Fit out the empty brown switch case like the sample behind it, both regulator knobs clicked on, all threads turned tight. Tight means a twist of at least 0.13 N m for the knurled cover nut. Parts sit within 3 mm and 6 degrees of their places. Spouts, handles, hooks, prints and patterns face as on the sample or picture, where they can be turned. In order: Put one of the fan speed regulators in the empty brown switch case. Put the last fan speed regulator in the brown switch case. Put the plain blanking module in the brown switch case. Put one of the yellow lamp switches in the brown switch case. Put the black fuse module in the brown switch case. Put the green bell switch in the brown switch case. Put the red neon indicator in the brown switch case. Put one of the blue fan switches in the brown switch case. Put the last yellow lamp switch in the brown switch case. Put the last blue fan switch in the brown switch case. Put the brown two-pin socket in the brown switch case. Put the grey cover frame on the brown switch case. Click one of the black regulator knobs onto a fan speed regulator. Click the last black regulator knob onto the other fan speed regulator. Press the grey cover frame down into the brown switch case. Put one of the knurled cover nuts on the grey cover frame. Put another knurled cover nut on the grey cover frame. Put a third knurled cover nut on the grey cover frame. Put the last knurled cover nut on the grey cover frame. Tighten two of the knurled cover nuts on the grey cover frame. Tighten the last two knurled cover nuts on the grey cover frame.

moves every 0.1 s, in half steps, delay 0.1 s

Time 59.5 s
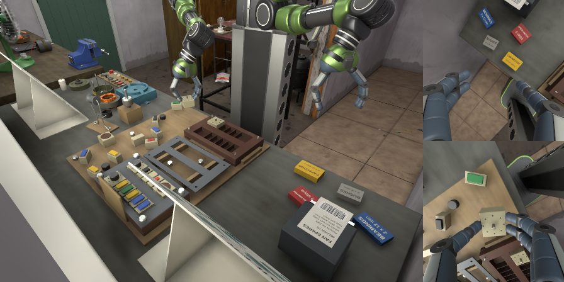C537 R477615480500600500593500536038t500472645i512528646m488528646e472541567 L586587404512595470404519522080t500549646i512452647m488452647e556545491

R544494380500464500500
R544498380500464500500
R543500382500464500500
R543500387500464500500
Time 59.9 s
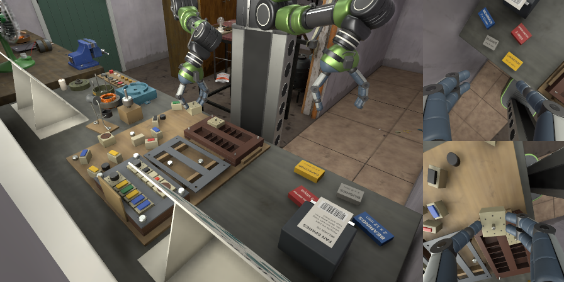C537 R484613460500600500584500554038t500472645i512528646m488528646e475547552 L586587404512595471404519522080t500549646i512452647m488452647e556545491

R535506405498470499500
R525516436498480499500
R512520466498490499500
hold
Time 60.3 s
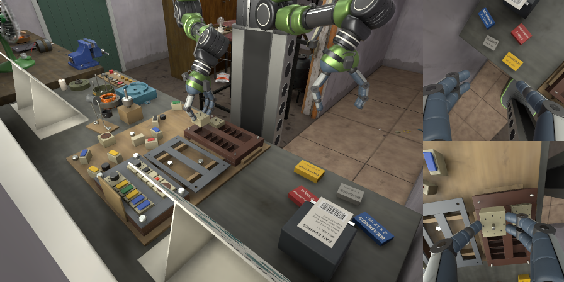C537 R490614442500600500573500569038t500472645i512527646m488528646e480551537 L586587404512595471404519522080t500549646i512452647m488452647e556545491

R501506498500498500500
hold
hold
hold
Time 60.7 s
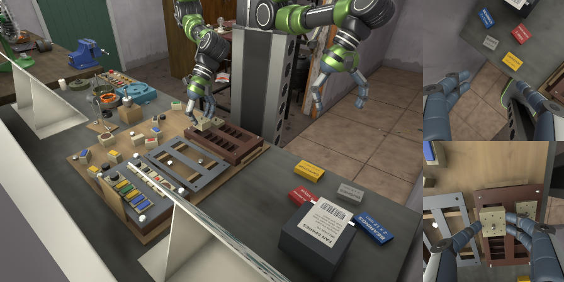C537 R491616441500600500571500570038t500472645i512528646m488528646e480551535 L586587404512595471404519522080t500549646i512452647m488452647e556545491

R502510501
R502520501
R501528503502498501500
R499526502
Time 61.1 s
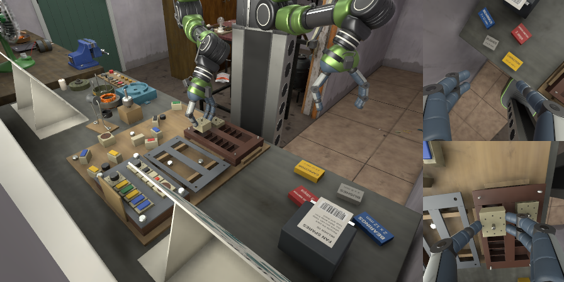C537 R491618441500600500571500570038t500472645i512528646m488528646e480551535 L586587404512595471404519522080t500549646i512452647m488452647e556545491

R499524502
R500524500
R502522501
R502520501
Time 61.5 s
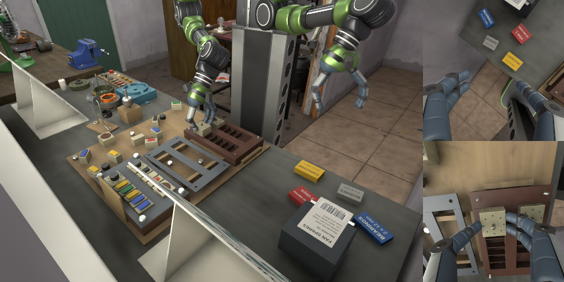C537 R491623441499600501571500571038t500472645i512528646m488528646e480551534 L586587404512595471404519522080t500549646i512452647m488452647e556545491

hold
hold
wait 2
R499502502t500505499i500496499m500496499
Rt500501500i500499500m500499500
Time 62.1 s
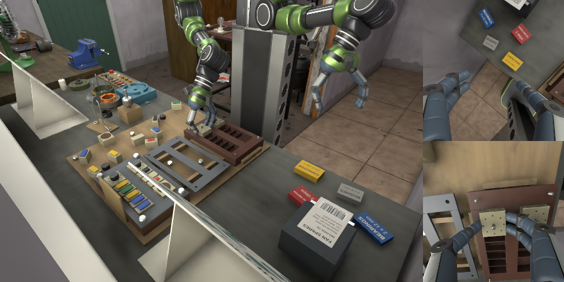C537 R491625441499600501571500571038t500472645i512528646m488528646e481551534 L586587404512595471404519522080t500549646i512452647m488452647e556545491

Rt500498500i500502500m500502500
R500496500t500497500i500503500m500503500
R502478501t500496500i500504500m500504500
R495458502
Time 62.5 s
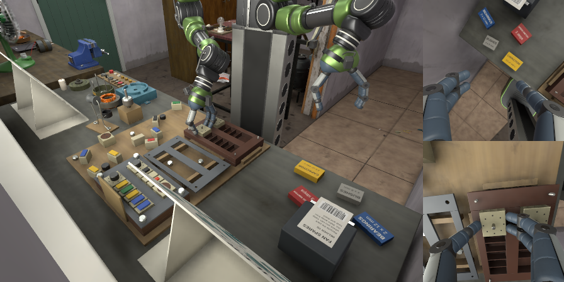C537 R491625441499600501571500571043t500470645i512529647m488529647e481551534 L586587404512595471404519522080t500549646i512452647m488452647e556545491

R463448500500502500500t500497500i500503500m500503500
R424448496500506500500
R391464494500508500500
R373482493498508499500
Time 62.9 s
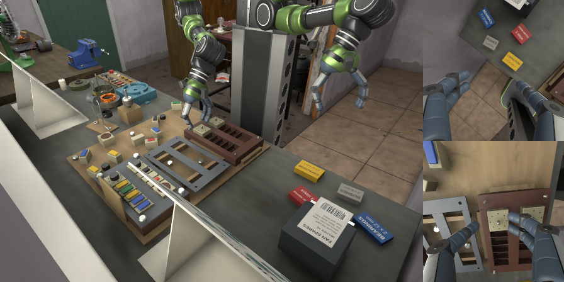C537 R485618440500600501571500570049t500467645i512533646m488533646e481551536 L586587404512595471404519522080t500549646i512452647m488452647e556545491

R367496492497508501500
R364498492499508502500
R365500491499508502500
R365500491499508502500
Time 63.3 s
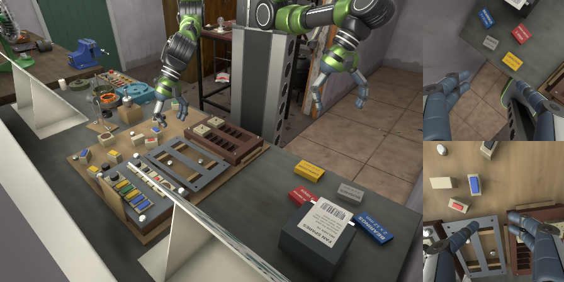C537 R463616439501600500575499566050t500466645i512533646m488533646e484551536 L586587404512595471404519522080t500549646i512452647m488452647e556545491

R370508491499506502500
R382518493499506502500
R415532496
R454538500
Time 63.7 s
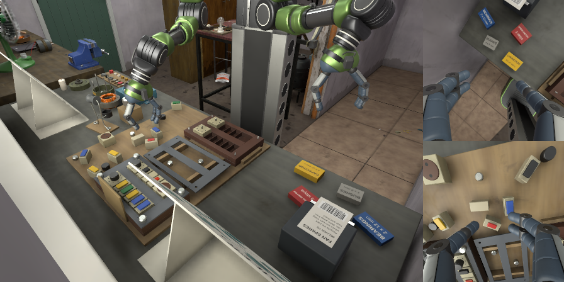C537 R441617437501600500577499563050t500466645i512533646m488533646e484551528 L586587404512595471404519522080t500549646i512452647m488452647e556545491

R484530500
hold
hold
hold
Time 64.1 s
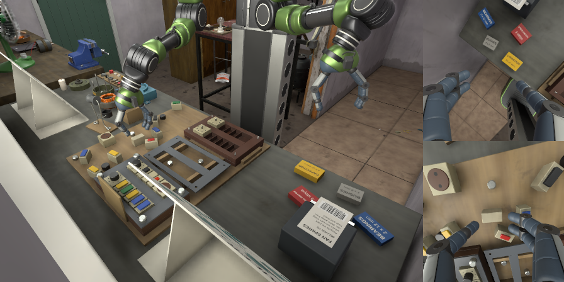C537 R434622437500600500578500563050t500466645i512533646m488533646e483551525 L586587404512595471404519522080t500549646i512452647m488452647e556545491

hold
R499512502500502500500
R497526501
R497534501
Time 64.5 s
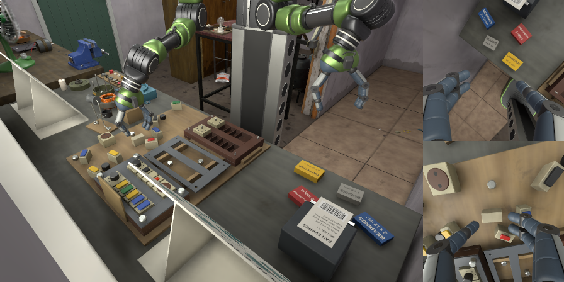C537 R435623437500600500578500562050t500466645i512533646m488533646e483551525 L586587404512595471404519522080t500549646i512452647m488452647e556545491

R497534501t500503500i500496500m500496500
R499524502t500504500i500495500m500495500
R500514500
R502506501t500504500i500495500m500495500
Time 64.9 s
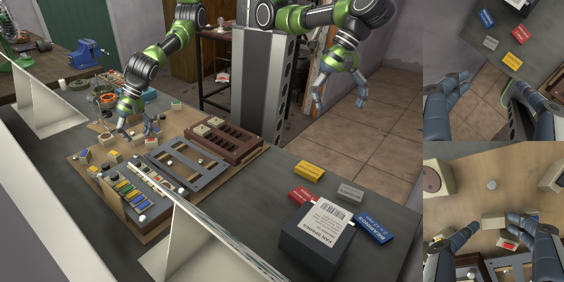C537 R434629437500600500579500562046t500468645i512531647m488531647e482551524 L586587404512595471404519522080t500549646i512452647m488452647e556545491

Rt500504500i500495500m500495500
Rt500500501i500499500m500499500
Rt500504499i500497499m500497499
Rt500508498i500495498m500495498
Rt500511497i500492498m500493498
R502490501
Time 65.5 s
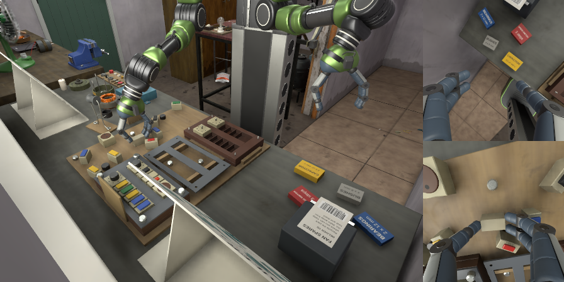C537 R434629437500600500579500562040t500471645i512527646m488527646e482551523 L586587404512595471404519522080t500549646i512452647m488452647e556545491

R502472501t500510498m500492499
R508444502i500492499
R517416503
R543414506i500491498
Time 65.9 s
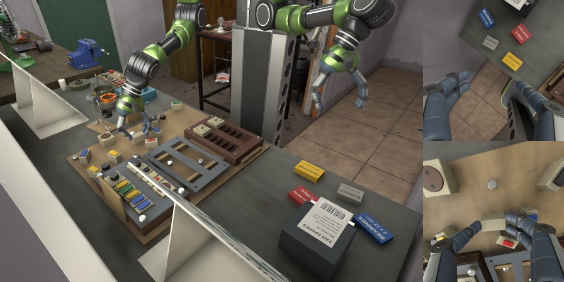C537 R434625436500600500579500562039t500472645i512527646m488527646e483551524 L586587404512595471404519522080t500549646i512452647m488452647e556545491

R577436509500498500500
R607464510500496500500
R622484511500494500500
R628494510500494500500
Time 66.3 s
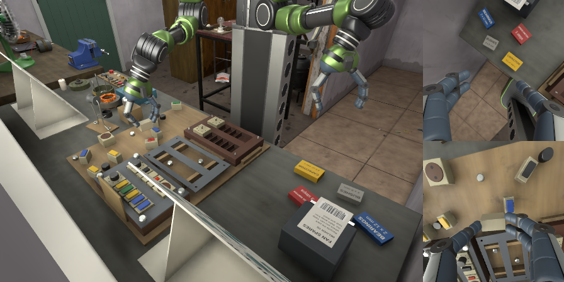C537 R445614437500600500578500563038t500472645i512527646m488527647e485551531 L586587404512595471404519522080t500549646i512452647m488452647e556545491

R628498510500494500500
R628500510501494498500
R628500510
R628500510501494498500
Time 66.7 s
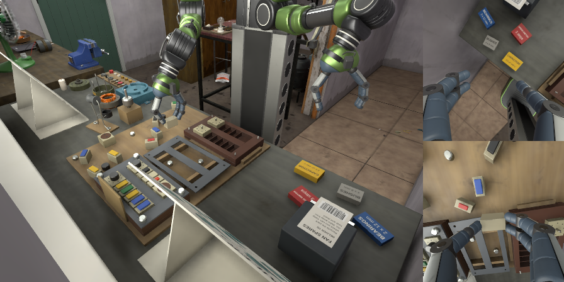C537 R467613439499600500576501565038t500472645i512527646m488527647e483551536 L586587404512595471404519522080t500549646i512452647m488452647e556545491

R628500510
R628500510499494497500
R629500511499494497500
R627502512
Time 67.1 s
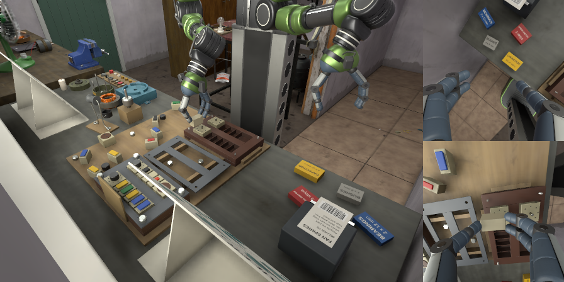C537 R489613440499600500574501568038t500472645i512527646m488527647e480551535 L586587404512595471404519522080t500549646i512452647m488452647e556545491

R623502510501494498500
R603508508
R573518505
R539520504
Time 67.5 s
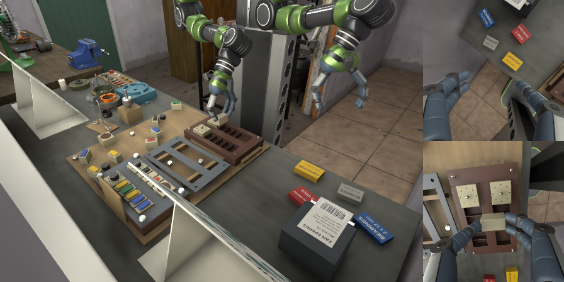C537 R510614442499600500571501570038t500472645i512527646m488527647e481551529 L586587404512595471404519522080t500549646i512452647m488452647e556545491

R517514503
hold
hold
hold
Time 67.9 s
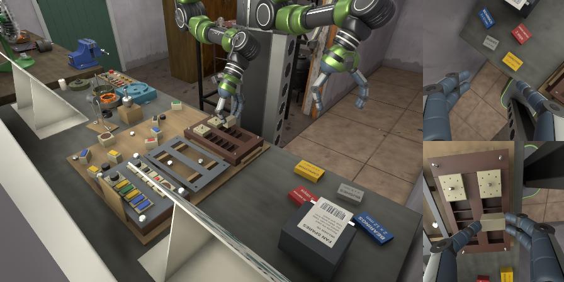C537 R515616442500600500571500570038t500472645i512527646m488527647e482551527 L586587404512595471404519522080t500549646i512452647m488452647e556545491

hold
R500510500501498498500
R500520500503496499500
R500526500
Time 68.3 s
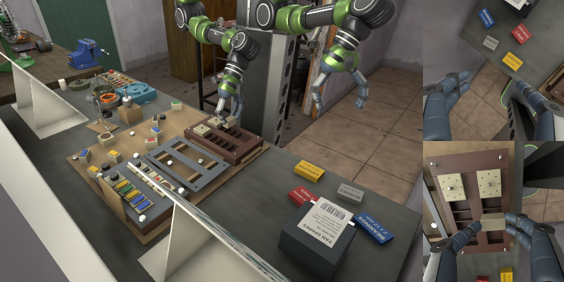C537 R515617442501600500571499571038t500472645i512527646m488527647e482551527 L586587404512595471404519522080t500549646i512452647m488452647e556545491

R499526502
R499524502
R499524502
R500522500
